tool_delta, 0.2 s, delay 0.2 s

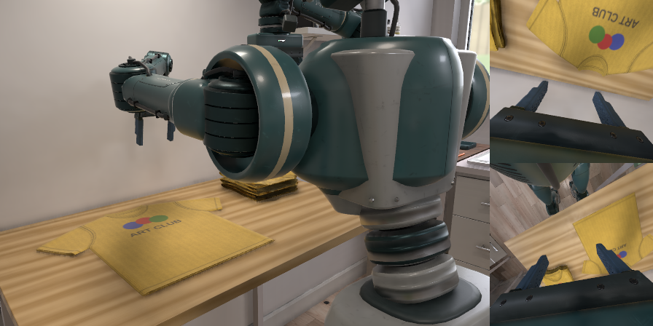R 64 48 835, 0 100 0, -89 0 -47, 91. L -257 180 1075, -15 98 16, -75 -1 -67, 86. Base. Camera 1186, -1 23 97, 100 2 0

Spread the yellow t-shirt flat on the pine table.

R500507531500500530454 L501500511500500500460 B500500500
